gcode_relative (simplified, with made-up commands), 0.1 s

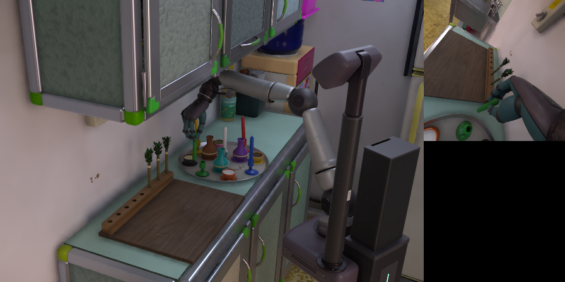R 592 198 187, 1 0 -100, -11 99 0, 6, tips 15 36 124, 24 56 126, 6 56 124, -10 43 56, -22 42 51. Base. Camera -867 1236 976, 72 -55 -41, -60 -80 3

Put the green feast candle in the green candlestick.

G91 G1 X4.8 Y-10.5 Z-2.3 A-0.1 B-0.1 C0.8 S0.0
